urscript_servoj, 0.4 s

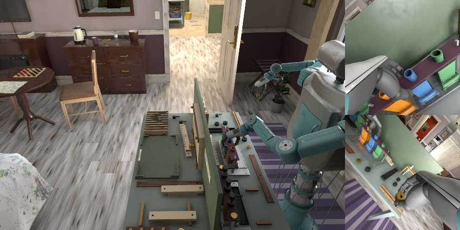R joints 95 138 -103 123 102 -47 -33, 196 -523 230, 1 0 -100, 99 17 1, 20, tips 15 28 124, 21 64 125, 4 62 125. L joints 61 -2 -86 80 20 -77 89, 471 -108 116, 2 -13 -99, -100 -1 -2, 44, tips 15 -16 124, 21 -74 126, 4 -75 125. Torso joints 419. Base. Camera 808 1016 1050, 1 -84 -54, -100 0 -2
servoj([1.6531, 2.4048, -1.8048, 2.1509, 1.7737, -0.8228, -0.5700]) # right
rq_move(202) # right
set_thumb([0.015, 0.028, 0.124]) # right
set_index([0.021, 0.064, 0.125]) # right
set_middle([0.004, 0.062, 0.125]) # right
servoj([1.0620, -0.0334, -1.5096, 1.3893, 0.3456, -1.3512, 1.5480]) # left
rq_move(139) # left
set_thumb([0.015, -0.016, 0.124]) # left
set_index([0.021, -0.074, 0.126]) # left
set_middle([0.004, -0.075, 0.125]) # left
set_torso([0.419])
set_base([0.000, 0.000, 0.0000])

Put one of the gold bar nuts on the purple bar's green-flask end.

servoj([1.6253, 2.2138, -1.8764, 2.2584, 1.4876, -0.6926, -0.1820]) # right
rq_move(241) # right
set_thumb([0.016, 0.038, 0.122]) # right
set_index([0.021, 0.059, 0.123]) # right
set_middle([0.004, 0.059, 0.124]) # right
servoj([1.0577, -0.0340, -1.5127, 1.3830, 0.3427, -1.3446, 1.5494]) # left
rq_move(130) # left
set_thumb([0.015, -0.015, 0.124]) # left
set_index([0.022, -0.077, 0.126]) # left
set_middle([0.004, -0.077, 0.125]) # left
set_torso([0.423])
set_base([0.000, 0.000, -0.0001])
